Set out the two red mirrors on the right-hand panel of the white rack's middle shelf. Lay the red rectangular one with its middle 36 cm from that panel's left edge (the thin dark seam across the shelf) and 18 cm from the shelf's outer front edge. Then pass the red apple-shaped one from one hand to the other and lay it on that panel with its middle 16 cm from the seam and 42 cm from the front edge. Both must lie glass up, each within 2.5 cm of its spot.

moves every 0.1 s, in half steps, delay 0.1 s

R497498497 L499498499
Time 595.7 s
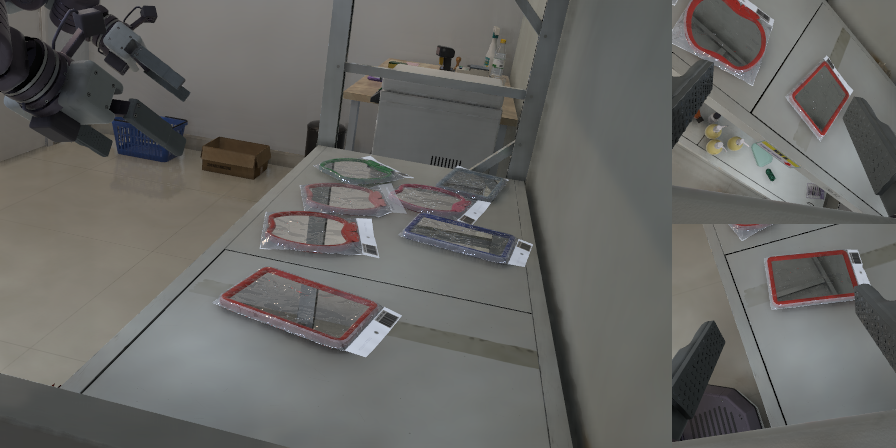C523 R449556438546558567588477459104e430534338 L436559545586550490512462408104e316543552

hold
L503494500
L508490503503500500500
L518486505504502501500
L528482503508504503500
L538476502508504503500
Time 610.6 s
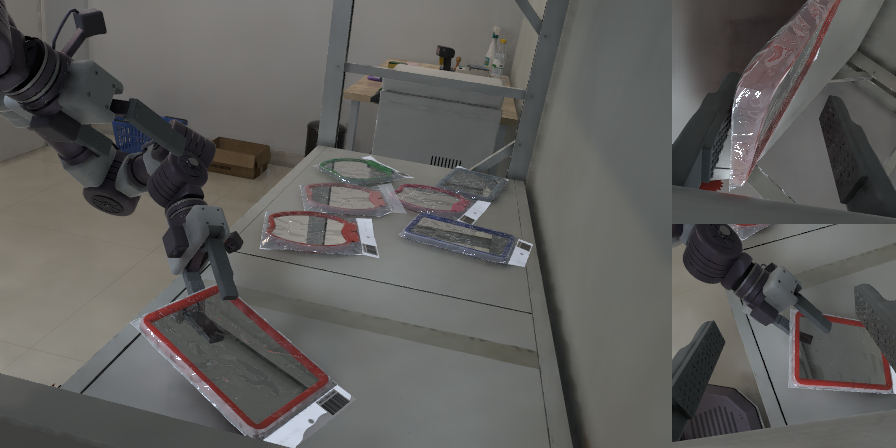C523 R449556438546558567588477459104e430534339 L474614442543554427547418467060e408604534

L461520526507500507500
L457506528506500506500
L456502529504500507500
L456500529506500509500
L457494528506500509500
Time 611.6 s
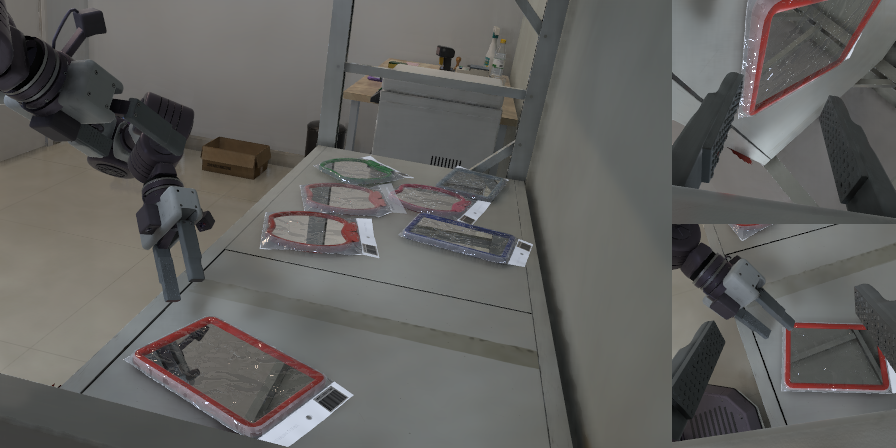C523 R449556438546558567588477459104e430534339 L460613454538563432555426462060e405589550

L503486503
hold
hold
hold
hold
L511498526501494499500
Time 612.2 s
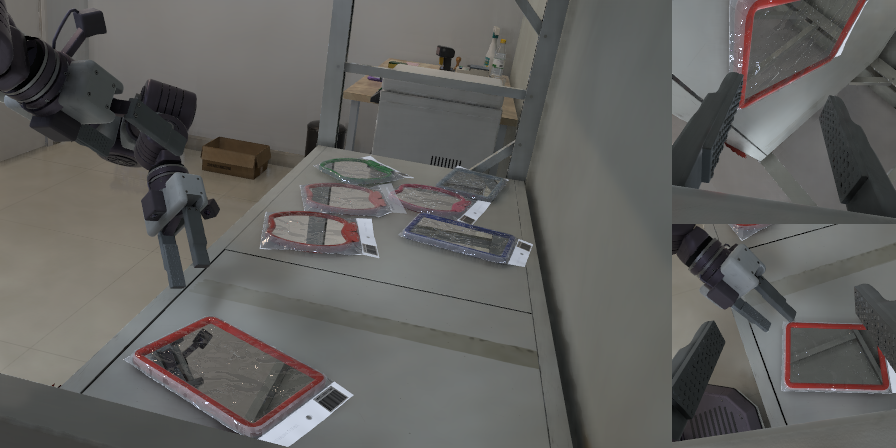C523 R449556438546558567588477459104e430534339 L461608455537563432555426462060e407586551

L526496556503490494500
L541496588504484493500
L549496605504480490500
L555496617504476490500e437480533
L555496617504476490500
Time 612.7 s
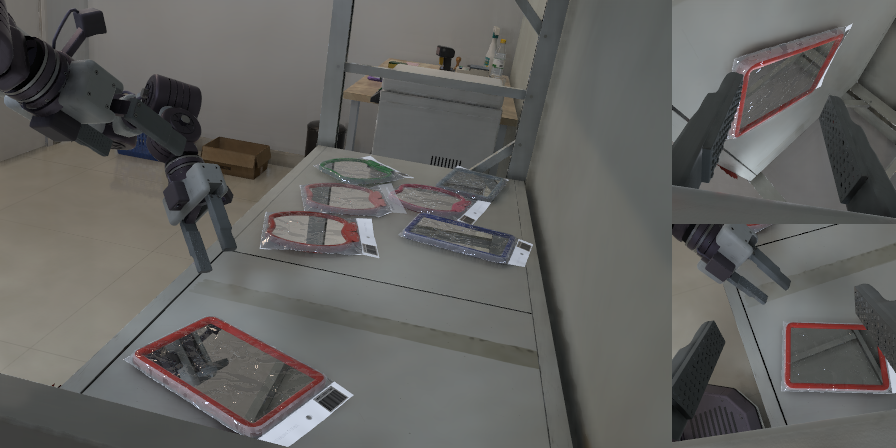C523 R449556438546558567588477459104e430534339 L470608473548562438555424466060e398581558

L555496617504476490500
L558496620506476489500
L556496618506476489500
L556496618504476490500
L555494620504476490500
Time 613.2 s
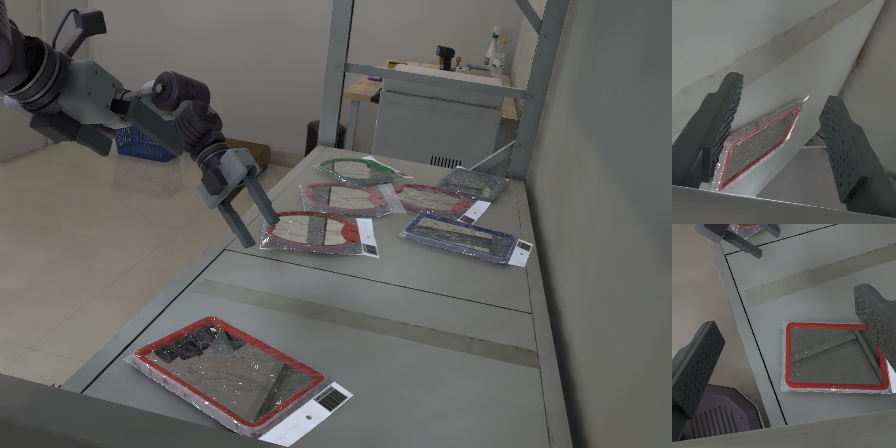C523 R449556438546558567588477459104e430534338 L484607501563560451555421474060e387579562

L553496618506476492500
L555494620507476490500
L555494620506476489500
L555496620504476490500
L552502617503478492500
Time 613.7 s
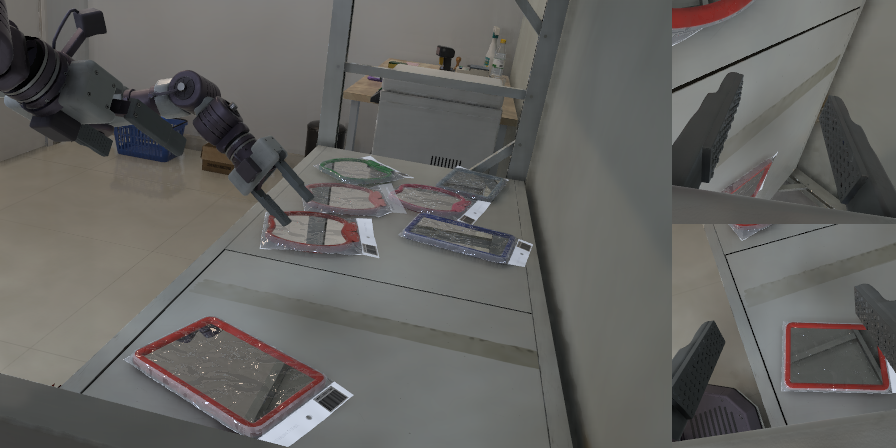C523 R449556438546558567588477459104e430534338 L497606530576556466553417481060e384579563

L548514607504484493500
L540528593504490496500
L530532571503494497500
L522528551
L511516526
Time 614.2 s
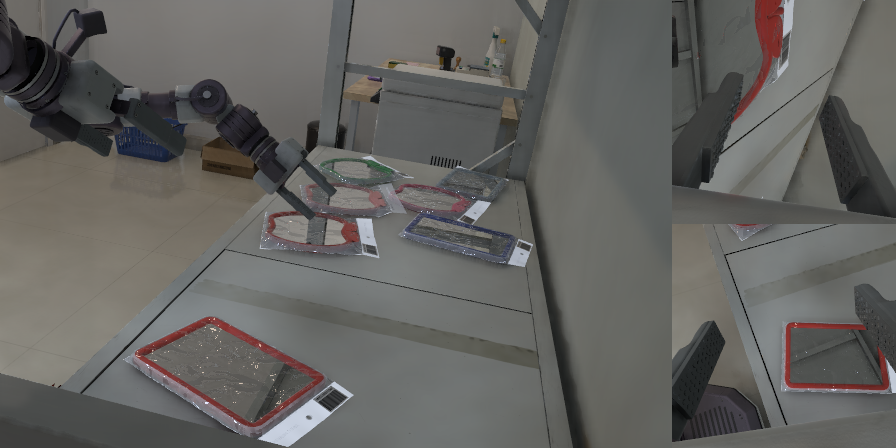C523 R449556438546558567588477459104e430534338 L507611552581554475551416484060e388577563

hold
hold
L496498499
hold
R501500501503502503500 L497504500
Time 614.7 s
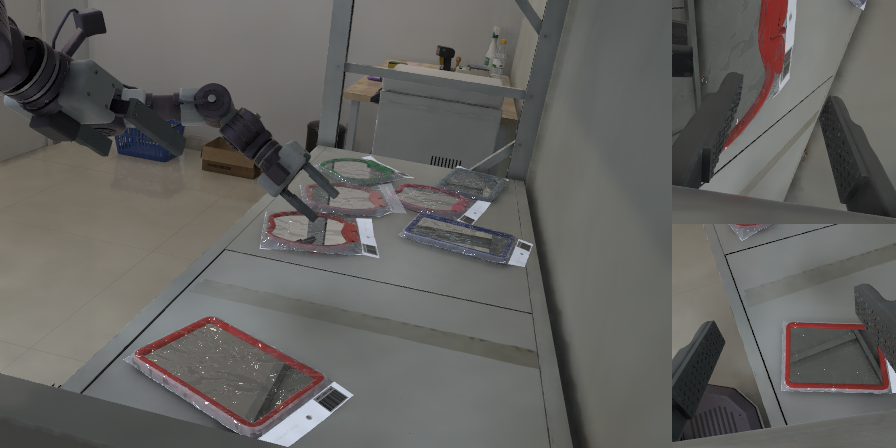C523 R449556438546558567588477459104e430534338 L509613555581553475551415484060e390577563

R508502506508508509500e497500494 L497514497
R517506512514514514495e494492491 L497520497
R524508516519520520500e493488490 L497518497
R528510517522522523492e496500493 L487512493
R531510517524524524500 L468506487
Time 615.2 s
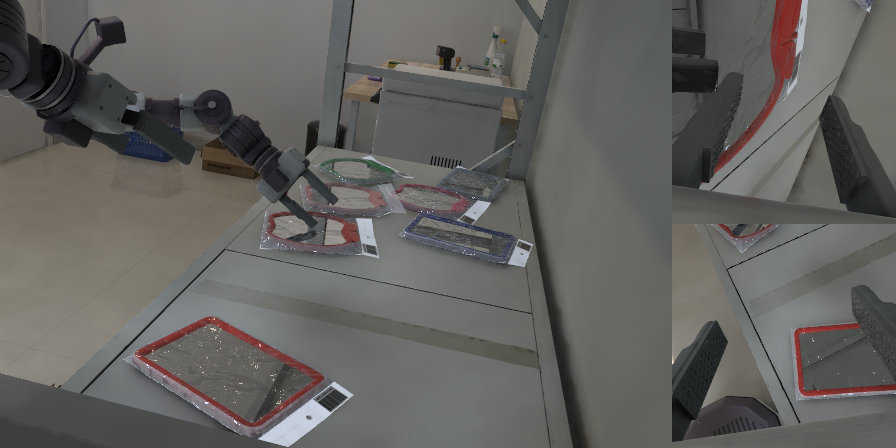C523 R453557441547557568585491449097e429532337 L509616555581553475551415484059e390578562

R531508517524524524497 L442506478500500500500
R528510520524524527500 L423506472499500499500
R529508519525524526497 L410504468
R529508516524524524500 L404504467499500499500
R531510515524524524497 L404504467
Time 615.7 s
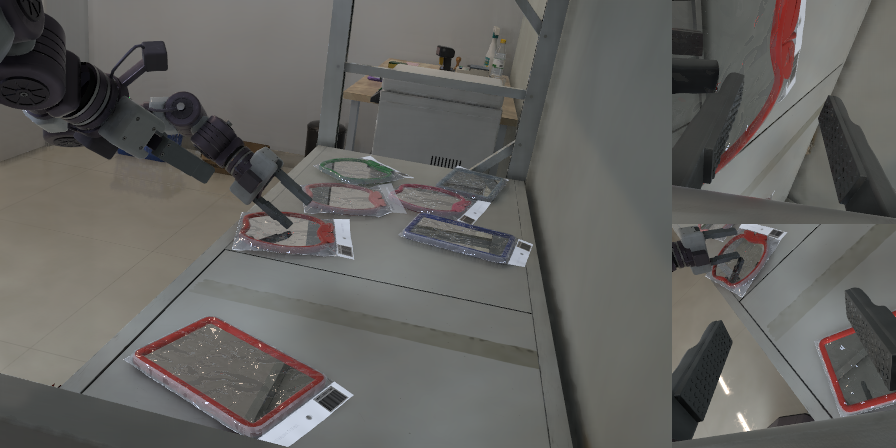C523 R461560446548554569572520434090e430537339 L494616550582552475549414485058e376583561

R530510513524524524500 L406504466499500499500
R530512510524524524497 L413504468e423522472
R530510508524524524500 L428504472
R530510508524524524500 L449494482499502496500
R531510506522524526500 L469476491497502489500
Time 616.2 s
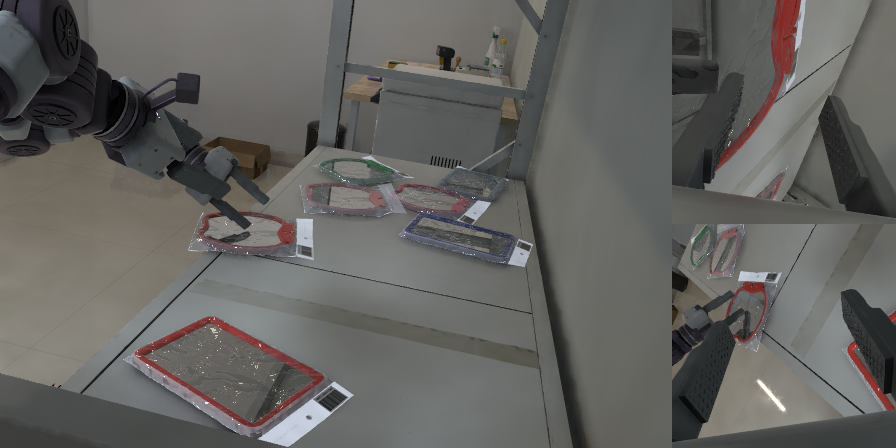C523 R469563449551550569551547428084e432545342 L475616543583550476548413485059e356589555

R528510506522524526495 L460466505493502479500
R525508503524524524500 L430470517491500470500
R524510502524524524497 L401482527489500466500
R525508500524524524500 L388486531489500463500
R528508500524524524500 L386490532488500462500
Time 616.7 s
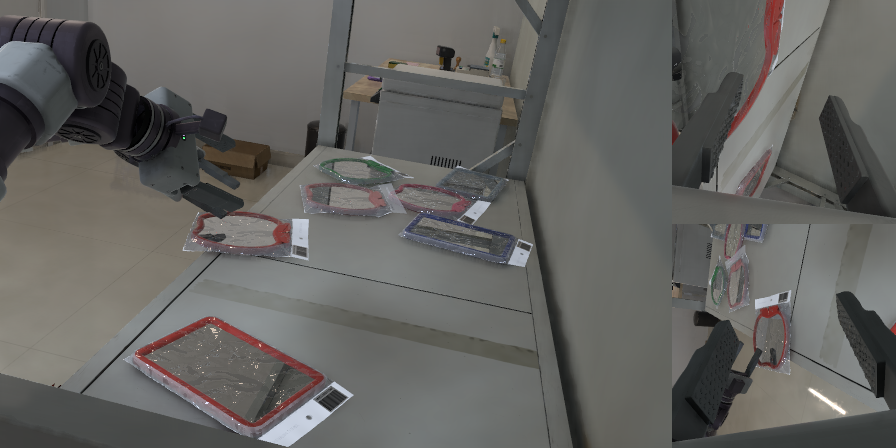C523 R476566450554549568524569432077e432551344 L460611547591530473529405491060e339593545

R528510500524524524500 L388498534488500462500
R527512499524524524496 L408520528491500467500
R527510499522526526500 L439554517493500476500
R525510500522524526497 L473576507495500483500
R525510500524524524500 L492574500497502489500
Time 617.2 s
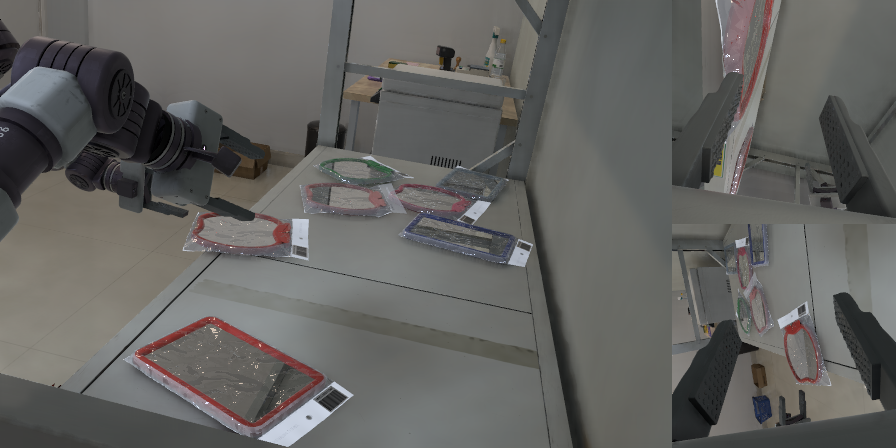C523 R483568450558548566495583445071e432557347 L439617553596504471504400499060e324596531

R521510499518520519500 L497550500
R509504497510512510500 L497522497
hold
L497500497
hold
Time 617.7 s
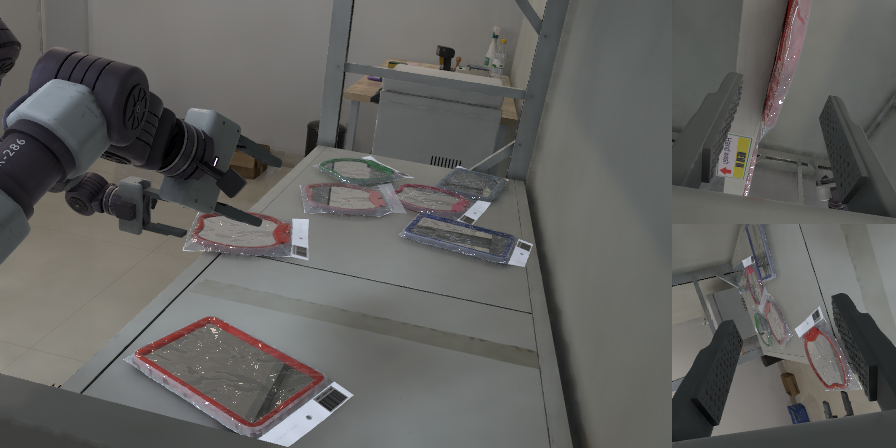C523 R486570450560547564480587455070e432559349 L439625553596500471500400499060e328598531

R499498499
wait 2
R497496497 L500498500
hold
R497496497
hold
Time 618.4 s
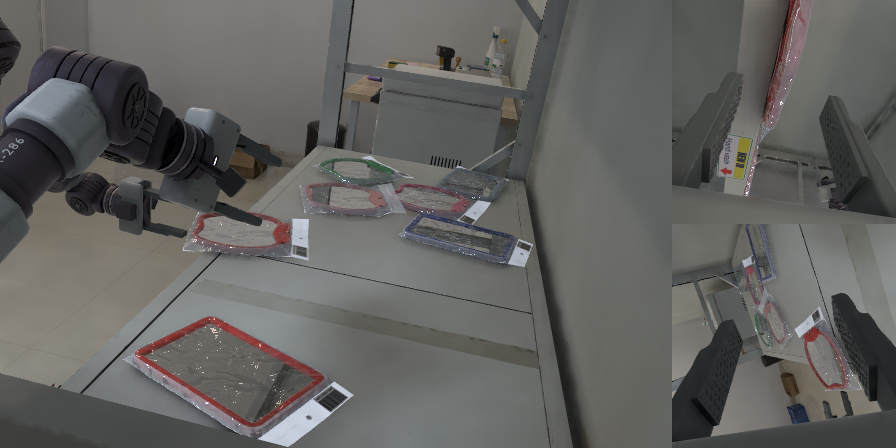C523 R487570450560547564480587455070e432559349 L439626553596501471500400499060e328598531

hold
L514498495499500499495
L536498491499500499485
L558498485
L571498484500498500483e548530501
L570498483e548530498
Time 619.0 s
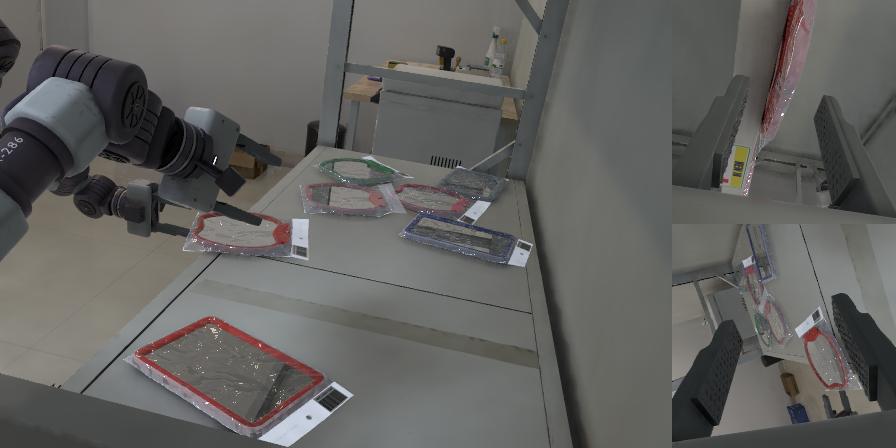C523 R487570450560547564480587455070e432559349 L445626552596500470500400500046e332601532

L558498483501500501496e544524499
L544496485e533516502
L531496489
L516498493
L506498497
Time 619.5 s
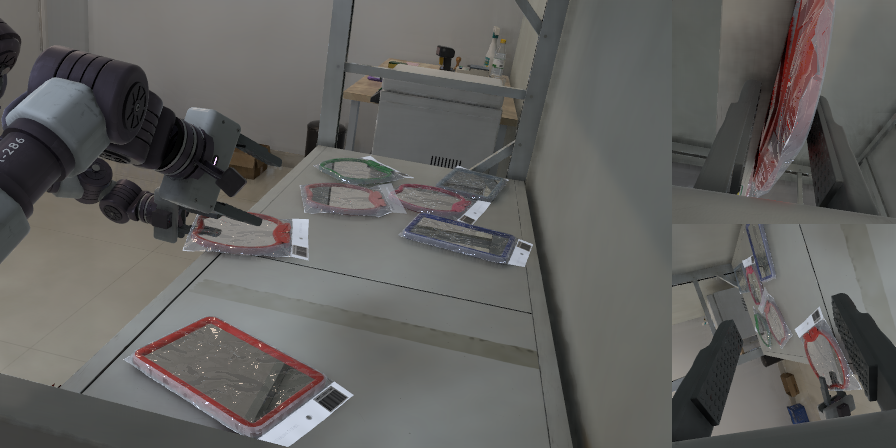C523 R487570450560548564480587455070e432559349 L459626548596501471501400500034e341606532

hold
L499496499500500500466
hold
hold
hold
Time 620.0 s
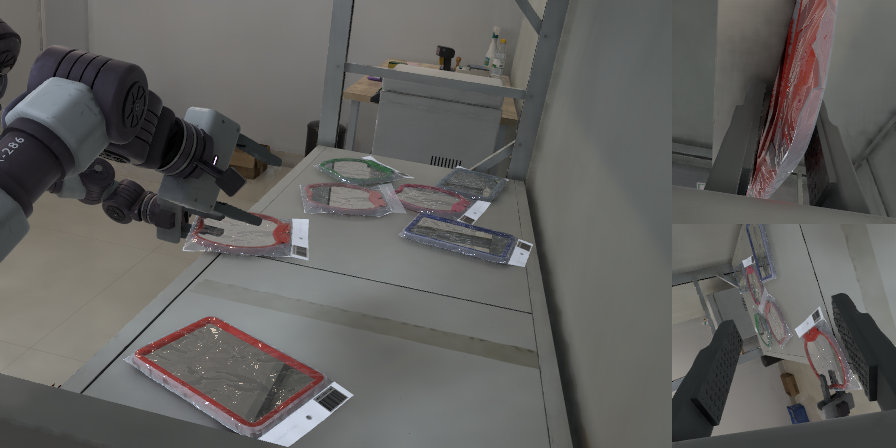C523 R487570450560547564480587455070e432559349 L460626548596501471501400500028e342606532

hold
hold
L497496500
L497482500
L501462499
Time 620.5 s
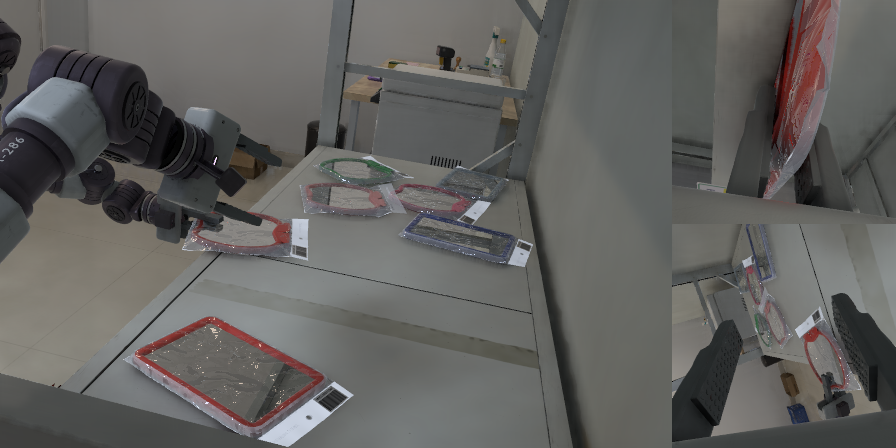C523 R487570450560547564480587455070e432559349 L460626548596501471501400500015e342606532

L516442493501500504500
L528432489504500510500
L534438486504500513500
L528452489504500510500
L517472492503500506500
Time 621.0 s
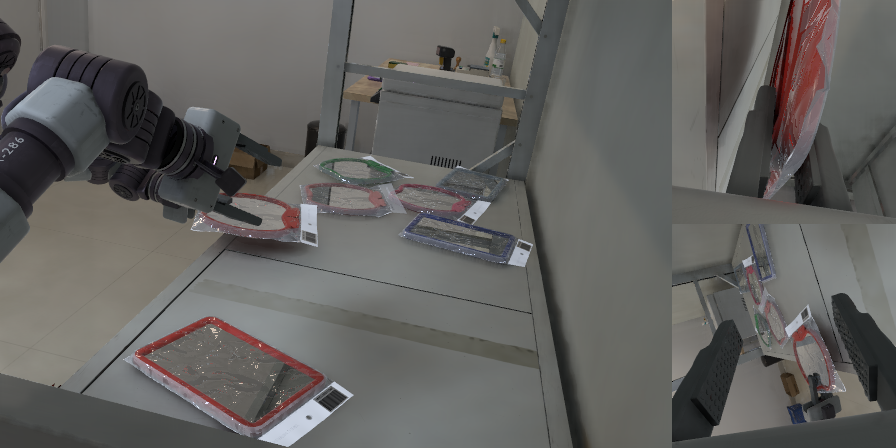C523 R487570450560547564480587455070e432559349 L464614547595507471507400498015e342604535

hold
hold
hold
hold
R501500499503502503500 L513492479499502504500
R506502500507506507500 L530484457497506508500
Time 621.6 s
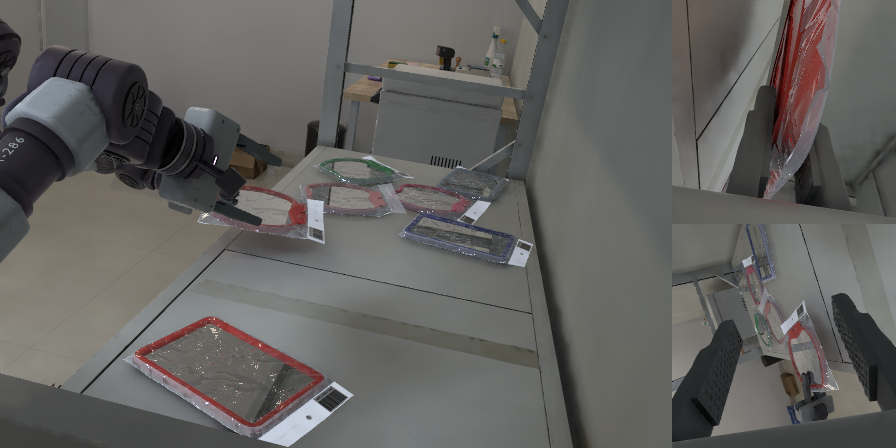C523 R487570450560547564480587455070e432559349 L467611546595511471510401497015e343603537

R513506502510510510500 L549476433496510515500
R517508500513512513497 L558474422494510517500
R517508500513512513500 L562472415494512520500
R517508500514514514496 L562472412494512520500
R516508502513514513500 L564470413495512518500
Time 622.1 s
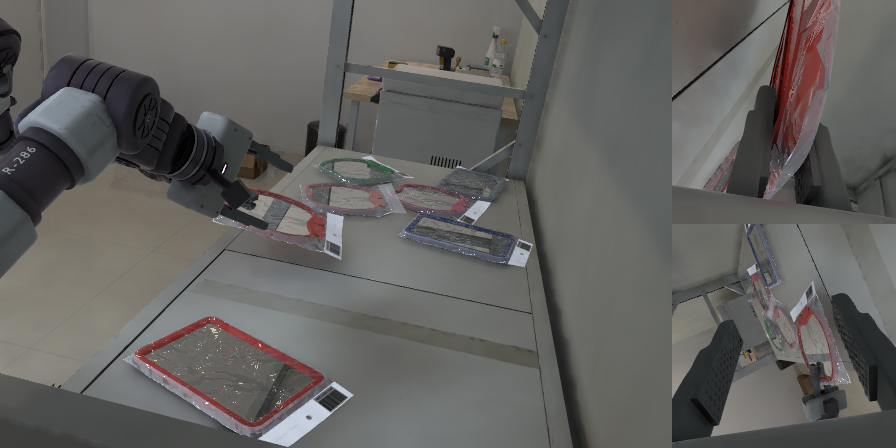C523 R490571451561548564469588463070e432561351 L478607531591521464522402499015e354603542

R516508502514514514500 L564470410494512520500e606482534
R516506502514514514500 L564468410494514520500e615474533
R517506500514514514497 L562470412494514520500e620466529
R517508500513514513500 L562470412494514520500e624460522
R516508499513512513500 L562470412494512520500e627458510
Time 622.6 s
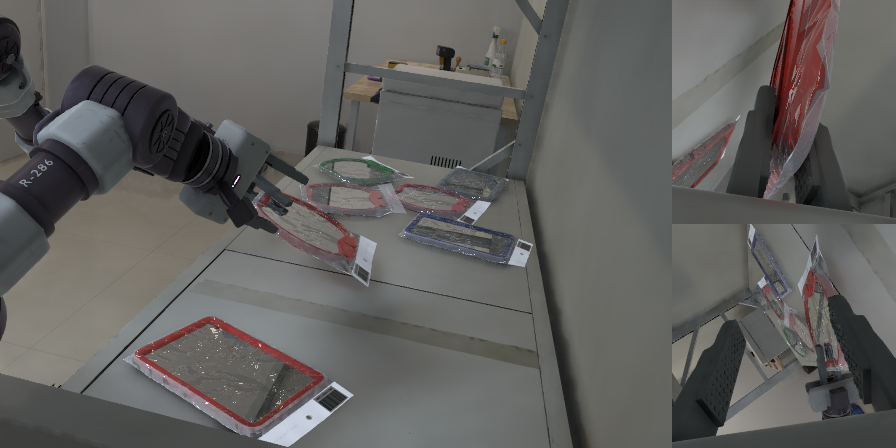C523 R495574452562548562455587478063e433564354 L494600510582534453538408501015e379597550

R514506500513512513500 L562468412494512520500e630456499
R516506502514512514500 L561468413494512520500e630456485
R516508502514514514500 L561466413494512520500e631458471
R516508502513514513497 L559468415494512520500e625462457
R513506502510512510500 L549472424494512517500e607468452
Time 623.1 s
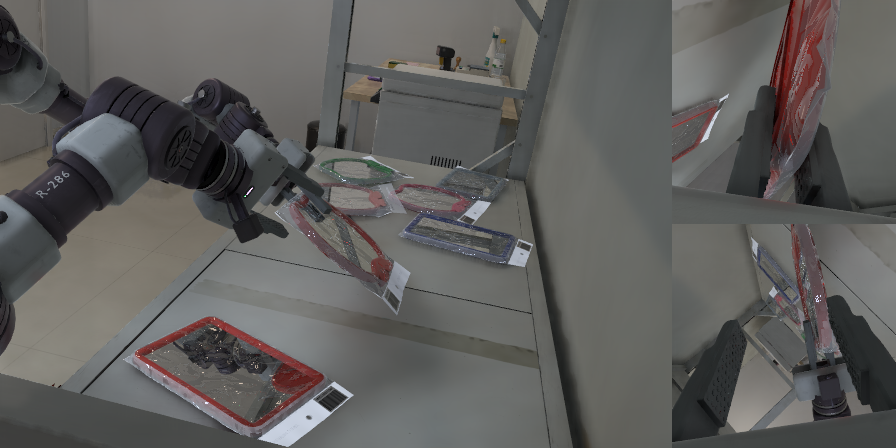C523 R499576452563549561444582492063e433566357 L510594489570545444554416500015e409587549

R508502500508508509500 L538476441496510513500
R504500499 L519484465
R499498499501502501500
hold
hold
